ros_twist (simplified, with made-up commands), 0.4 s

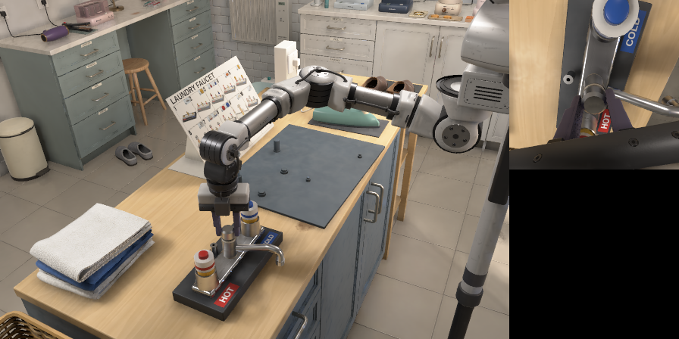R 637 433 128, 0 -1 -100, -89 -46 0, 32. Base. Camera 106 1108 838, 46 -70 -54, -85 -52 -5

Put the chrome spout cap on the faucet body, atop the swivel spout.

twist: {linear: {x: 0.000, y: 0.000, z: 0.000}, angular: {x: 0.00, y: 0.00, z: 0.00}}
gripper: {position: 0.043}
cmd_vel: {linear: {x: 0.000, y: 0.000}, angular: {z: 0.000}}
